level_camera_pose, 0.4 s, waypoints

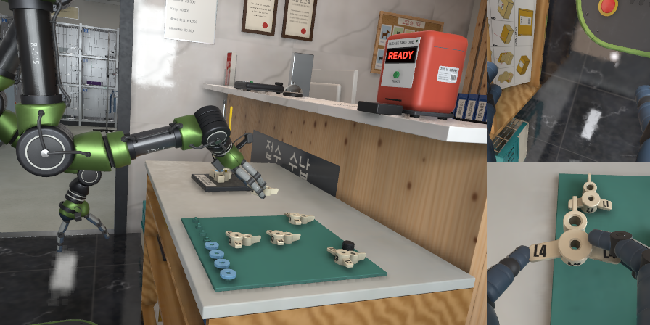R 55 276 1013, 67 71 23, 40 -8 -91, 68, tips 0 -45 145, 12 26 145, -12 54 146. L -482 570 1210, 22 97 11, -87 24 -42, 126, tips 0 75 145, 12 -74 147, -12 -74 147. Base. Camera 1118, 2 21 98, 100 -9 0
R514569503567571523540492409068t500500500i500500500m500500500 L379642553522597511413524458126t500500500i500500500m500500500 B500500500

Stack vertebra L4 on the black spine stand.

R502539531566571525543492410053t500530494i500486496m500464496
